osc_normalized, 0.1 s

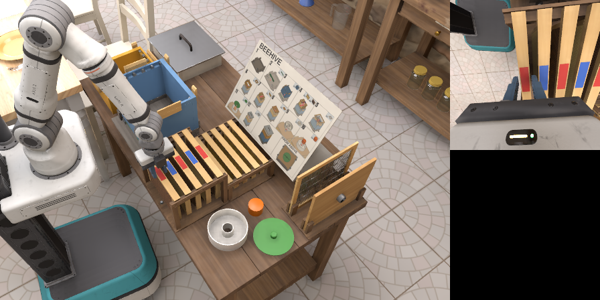R 351 -178 182, 0 0 -100, 99 14 0, 27. Base. Camera 226 -966 1288, 25 56 -79, 91 -42 0

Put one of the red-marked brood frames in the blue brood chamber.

[-0.003, 0.004, -0.006, 0.000, 0.000, 0.000, 0.51, 0.000, 0.000, 0.000]
